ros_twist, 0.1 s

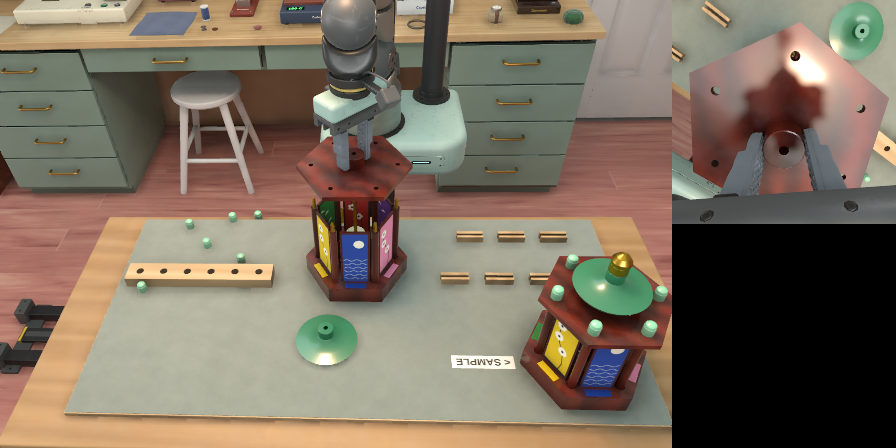R 430 -22 271, 0 0 -100, 67 -74 0, 33. Camera 1188 8 820, -74 -6 -67, -5 100 -4

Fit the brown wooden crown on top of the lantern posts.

twist: {linear: {x: -0.005, y: -0.002, z: -0.039}, angular: {x: 0.00, y: 0.00, z: 0.00}}
gripper: {position: 0.000}
